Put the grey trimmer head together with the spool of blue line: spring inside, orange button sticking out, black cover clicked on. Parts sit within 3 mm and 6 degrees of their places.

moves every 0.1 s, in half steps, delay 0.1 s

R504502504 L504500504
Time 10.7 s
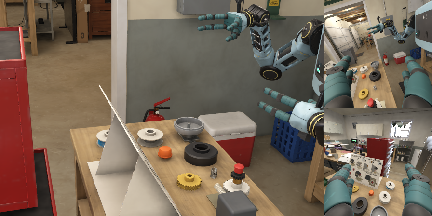C523 R553579604423510437436494577112t519434631i519566631m481566631r481434631e627633678 L588600496477507597594527520112t519566631i519434631m481434631r481566631e674570452

B501504502
B503514509
L502502498 B506527517
B508539524
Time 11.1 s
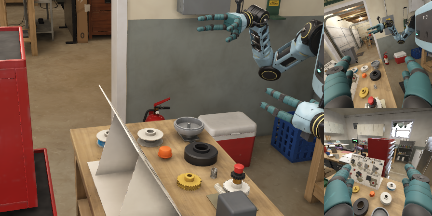C523 R552579600424510435435494575112t519434631i519566631m481566631r481434631e626633676 L589599492475507597594527522112t519566631i519434631m481434631r481566631e675570449

B510547530
B511552533
B511552533
B510549530
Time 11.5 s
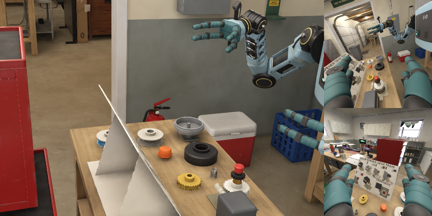C523 R546579566431510429428494569112t519434631i519566631m481566631r481434631e614633652 L593600462467507594591527531112t519566631i519434631m481434631r481566631e682570431

B509541525
B507531519
B504518512
hold
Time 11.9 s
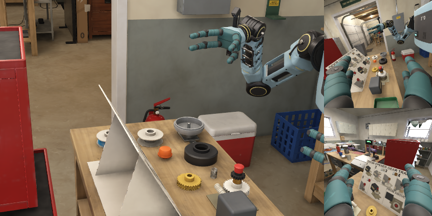C523 R544579542435510424424494564112t519434631i519566631m481566631r481434631e605633630 L598600441460507591589527537112t519566631i519434631m481434631r481566631e692569415

hold
hold
hold
hold
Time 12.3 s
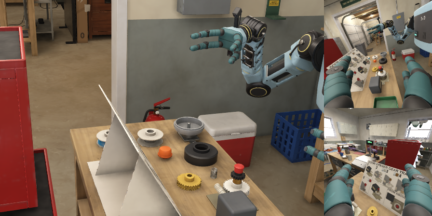C523 R544579543436510424423494564112t519434631i519566631m481566631r481434631e605633627 L599599442460507591589527537112t519566631i519434631m481434631r481566631e693569413

hold
hold
hold
hold
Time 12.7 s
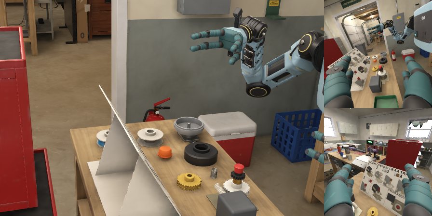C523 R544579541436510424423494564112t519434631i519566631m481566631r481434631e604632627 L599600440460507591589527537112t519566631i519434631m481434631r481566631e693569413

hold
hold
hold
R498512499501502498500t500511500i500490500m500490500r500510500
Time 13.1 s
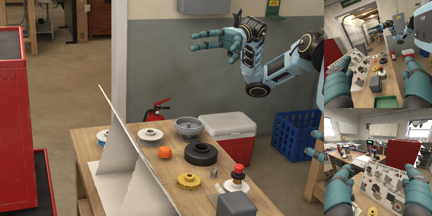C523 R544579541436510424423494564112t519434631i519566631m481566631r481434631e604633627 L599600441460507591589527537112t519566631i519434631m481434631r481566631e692569413

R492526498503506495500t500512500i500488500m500488500r500512500
R480552490507512488500t500511500i500489500m500489500r500511500
R469578484511518480500t500510499i500490499m500490499r500510499
R463600478514524473500t500511500i500489500m500489500r500511500
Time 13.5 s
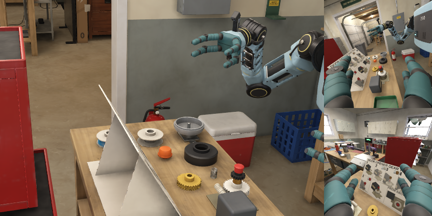C523 R543584540434514426425495566092t519446631i519554632m481554632r481446632e604633627 L599600441460507591589527537112t519566631i519434631m481434631r481566631e692569413

R466612472516526469500t500511500i500489500m500489500r500511500
R475618469519528468500t500512500i500488500m500488500r500512500e479522447
R486620465519528468500t500512500i500489500m500489500r500511500 L503500503
R499622467519530466500t500512500i500489500m500489500r500511500
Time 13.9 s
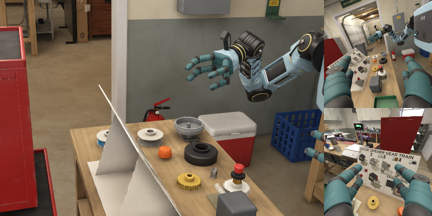C523 R537601536428531438435500576065t519460631i519542631m481542631r481458631e603635622 L599600441460507591589527537112t519566631i519434631m481434631r481566631e692569413

R513622468519530466500t500512500i500489500m500489500r500511500
R528626474519530466500t500505500i500489500m500489500r500511500e485510463
R540628482519528466500t500504500i500495500m500495500r500505500e462470502
R550628493519530466500t500501500e444440524
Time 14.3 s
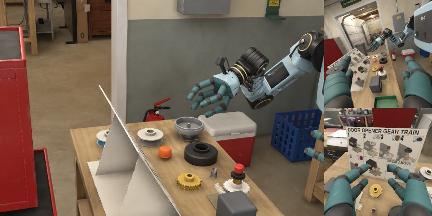C523 R538621530427550453448503585042t519472631i519530632m481530632r481470632e602639615 L599600440460507591589527537112t519566631i519434631m481434631r481566631e692569413

R550626505519530466500t500507498i500493498m500493498r500507498e438430525
R550626513519530466500t500501499i500498499m500498499r500502499e447444511
R548624515519528468500t500505499i500491498m500491498r500509498e460464495
R542616513516524471500t500498501i500500501m500500501r500500501e472478488
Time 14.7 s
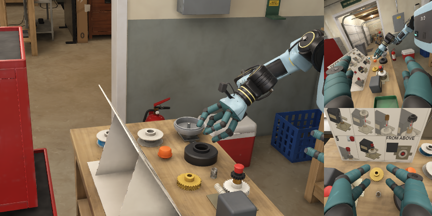C523 R546641530431566471463502593034t519476630i519526630m481526630r481474630e594631619 L599600441460507591589527537112t519566631i519434631m481434631r481566631e692569413

R534602511513518476500i500501501m500501501r500499501e479486486
R523578508509512484500e484488491
R514554508e485488494
R509530506e489490495
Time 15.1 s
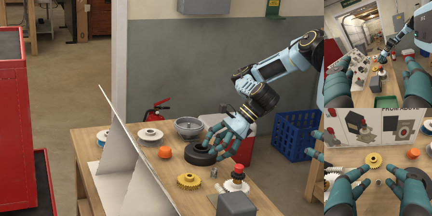C523 R551656531437575482472500596035t519475631i519525631m481525631r481475631e591628618 L599600440460507591589527537112t519566631i519434631m481434631r481566631e692569413

R505516503
R503506503501500498500
hold
hold
